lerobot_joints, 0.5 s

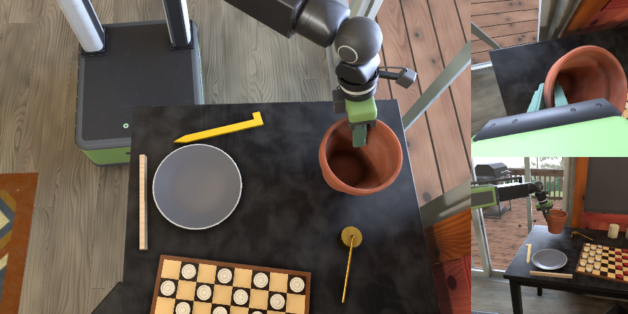R joints -48 177 -2 -71 -37, 576 579 118, 25 22 -94, 97 -9 23, 19. Torso joints 620. Camera 896 287 896, -36 4 -93, 10 100 1
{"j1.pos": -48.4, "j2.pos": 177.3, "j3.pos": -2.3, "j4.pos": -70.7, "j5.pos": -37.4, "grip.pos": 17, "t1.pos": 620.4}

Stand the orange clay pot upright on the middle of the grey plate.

{"j1.pos": -49.0, "j2.pos": 171.9, "j3.pos": -3.8, "j4.pos": -69.8, "j5.pos": -36.7, "grip.pos": 0, "t1.pos": 625.3}
